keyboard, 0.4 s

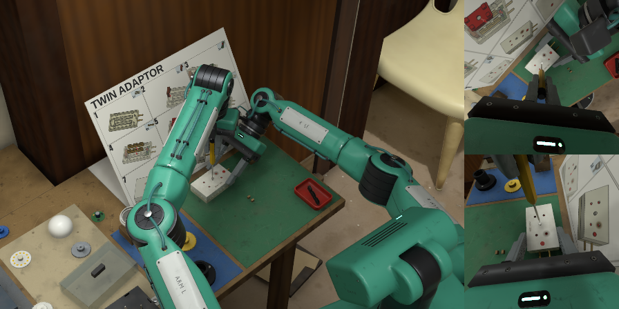R 0 1463 1262, -55 62 -56, -72 0 70, 57. L -20 1349 1242, 0 100 0, 97 0 -23, 13. Camera 1493, 1 74 67, 100 -2 0

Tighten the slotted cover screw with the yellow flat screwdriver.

R> x10 L> a1 f4 w1 q12 x13
